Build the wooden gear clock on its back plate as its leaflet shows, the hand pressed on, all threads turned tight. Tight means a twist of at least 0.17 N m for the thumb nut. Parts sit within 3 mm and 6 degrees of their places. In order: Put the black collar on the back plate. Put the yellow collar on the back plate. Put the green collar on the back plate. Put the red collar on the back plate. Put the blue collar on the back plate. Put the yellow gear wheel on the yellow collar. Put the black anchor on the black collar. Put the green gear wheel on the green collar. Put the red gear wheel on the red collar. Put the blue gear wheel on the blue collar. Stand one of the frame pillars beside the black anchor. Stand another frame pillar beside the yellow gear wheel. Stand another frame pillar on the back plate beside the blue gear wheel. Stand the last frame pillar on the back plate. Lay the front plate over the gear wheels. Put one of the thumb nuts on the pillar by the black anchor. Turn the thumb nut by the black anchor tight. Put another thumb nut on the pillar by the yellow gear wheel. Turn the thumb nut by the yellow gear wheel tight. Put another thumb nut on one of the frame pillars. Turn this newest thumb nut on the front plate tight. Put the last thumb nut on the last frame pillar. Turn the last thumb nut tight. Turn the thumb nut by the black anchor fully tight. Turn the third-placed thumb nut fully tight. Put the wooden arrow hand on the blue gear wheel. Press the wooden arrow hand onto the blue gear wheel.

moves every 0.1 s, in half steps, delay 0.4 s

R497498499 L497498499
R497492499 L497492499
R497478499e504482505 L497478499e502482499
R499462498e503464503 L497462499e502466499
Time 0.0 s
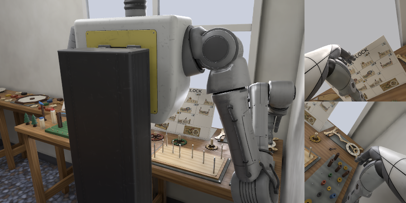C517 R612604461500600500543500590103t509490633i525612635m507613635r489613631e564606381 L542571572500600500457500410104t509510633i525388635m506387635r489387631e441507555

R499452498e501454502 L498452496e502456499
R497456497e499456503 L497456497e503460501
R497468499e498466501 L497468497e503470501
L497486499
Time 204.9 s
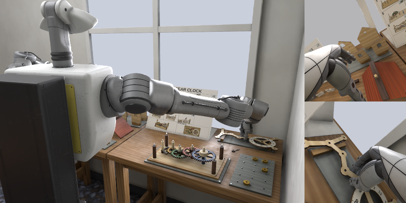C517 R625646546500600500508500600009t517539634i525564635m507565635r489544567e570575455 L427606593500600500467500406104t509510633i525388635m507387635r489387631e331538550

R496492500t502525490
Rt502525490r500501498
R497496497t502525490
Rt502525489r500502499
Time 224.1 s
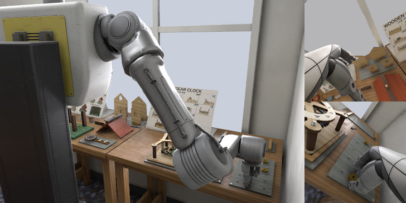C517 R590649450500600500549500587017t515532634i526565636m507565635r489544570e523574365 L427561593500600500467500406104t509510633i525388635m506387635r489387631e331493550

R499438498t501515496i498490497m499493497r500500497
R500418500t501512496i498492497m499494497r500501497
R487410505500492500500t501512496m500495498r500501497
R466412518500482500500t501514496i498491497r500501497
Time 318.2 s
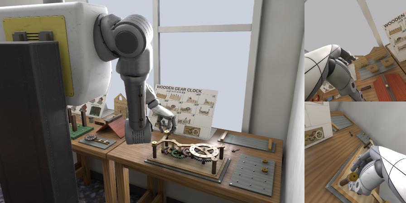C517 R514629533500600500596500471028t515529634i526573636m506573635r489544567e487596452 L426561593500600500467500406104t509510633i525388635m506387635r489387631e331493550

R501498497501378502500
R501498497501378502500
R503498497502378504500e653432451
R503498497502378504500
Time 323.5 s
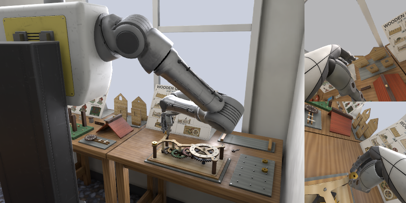C517 R515629532499600499484501599015t516535634i526566635m506567635r489547560e544579424 L427561593500600500467500406104t509510633i525388635m506387635r489387631e331493550

R499496498498626496500t500519493e370530589
R499496498498626496500t500519494m500492497
R499496498498624496500t499520494e390496611
R499496498497624499500t499520493e404480618
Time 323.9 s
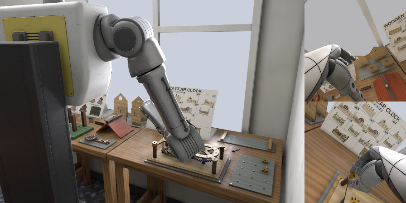C517 R514630532498600500566501575015t516535634i526567635m506566635r489547560e511597429 L426561593500600500467500406104t509510633i525388635m506387635r489387631e331493550

R499496498497610497500t499520493e411470609
R497496497497566497500t499520493
R497496497499526498500t499520493
Rt499520494
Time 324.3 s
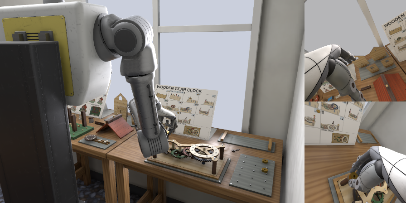C517 R514630533499600501599502487015t516535634i526566635m506566635r489547560e489597449 L426561593500600500467500406104t509510633i525388635m506387635r489387631e331493550

Rt499520494
Rt499520493
Rt499518494i498491497m500493497
Rt499508498i499496499m500497499
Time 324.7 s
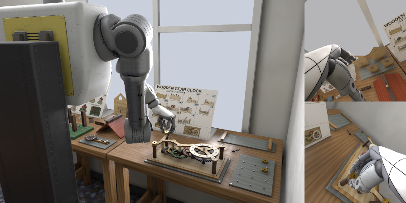C517 R514630533500600501591500458015t516535634i526566635m506566635r489547560e481594457 L426561593500600500467500406104t509510633i525388635m506387635r489387631e331493550

Rt500499500i500499500m500499500
Ri500501500m500501500
Rt500499500
Rt500499500i500501500
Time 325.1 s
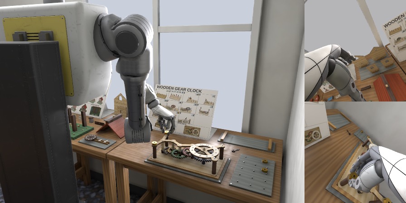C517 R514629533500600500591500458015t516535634i526567635m506567635r489547560e481594457 L426561593500600500467500406104t509510633i525388635m506387635r489387631e331493550

Rt500498500i500501500m500502500
Rt499494499i500505499m500506499r500499502
Rt499495499i499506499m500507499r500498505
Rt500497500m500504500r500499506
R501498497500498500500i500501500m500500501r500499506
R501498497500488500500r500499505
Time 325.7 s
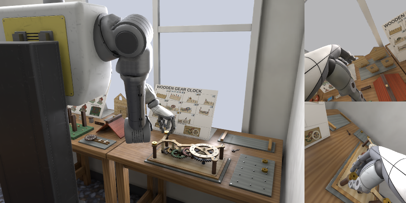C517 R514629533500600501591500458023t515531634i526570636m506570635r489547560e481594457 L426561593500600500467500406104t509510633i525388635m506387635r489387631e331493550

R501498497500472500500r500498505e535508479
R503500497500442500500e564516450
R504500494500408500500
R504500494500386500500e598514403
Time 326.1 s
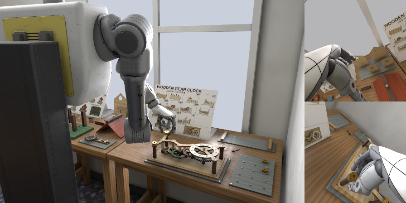C517 R514629533500600500592500461029t515528634i526574635m506574636r489545568e482594457 L426561593500600500467500406104t509510633i525388635m506387635r489387631e331493550

R501498493501380502500
R502498495501378502500
R501498497501378502500
R503500497501380502500
